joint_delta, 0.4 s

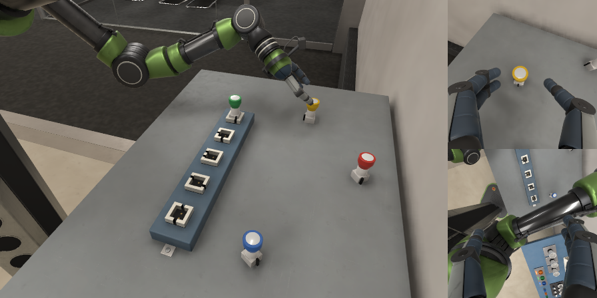R joints 27 95 126 -18 106 13, 218 -249 1426, 11 -1 -99, 61 -79 7, 126, tips 0 -75 146, 12 74 147, -12 74 147. L joints -22 35 80 41 -75 78, 734 -117 965, 65 -25 -72, -37 -93 -1, 71, tips 0 45 146, 12 -43 147, -12 -44 147. Torso joints 559. Base. Camera 292 -695 1376, 24 71 -66, 94 -35 -3

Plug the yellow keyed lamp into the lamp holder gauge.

R501500500501500499500 L575570376658313260501t500501500i500500500m500500500 B500500500
